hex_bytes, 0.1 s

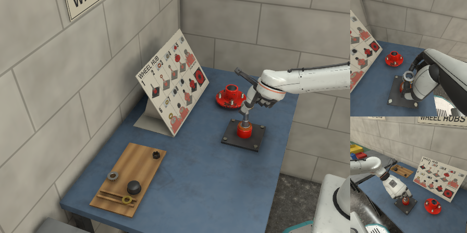R 245 862 1093, -35 91 23, 55 0 83, 24, tips 24 35 155, 24 97 157, 9 64 89, -14 61 79, -31 60 72. Base. Camera 1015, -2 64 77, 100 3 0

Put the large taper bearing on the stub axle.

7BD7FC88C800800800F06800800800800800800800800800800800800800800800800800800
